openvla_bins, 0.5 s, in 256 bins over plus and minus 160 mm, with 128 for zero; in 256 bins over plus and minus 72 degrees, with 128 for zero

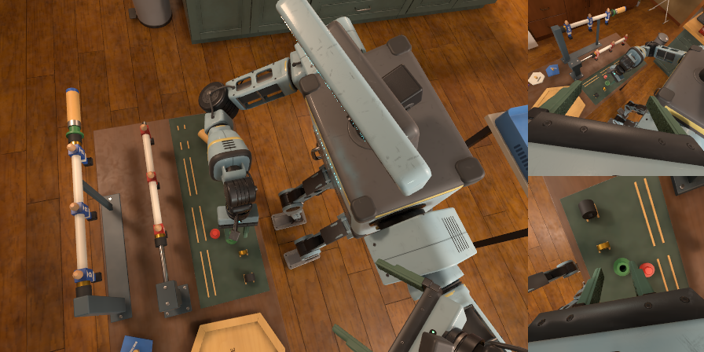R -84 176 1002, -10 65 75, -98 6 -18, 44. L 152 187 501, -61 -25 75, 62 -74 26, 110. Base. Camera 1075, 9 -36 -93

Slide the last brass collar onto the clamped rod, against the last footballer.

142 147 127 128 125 118 101 128 128 128 128 128 128 255 128 128 128
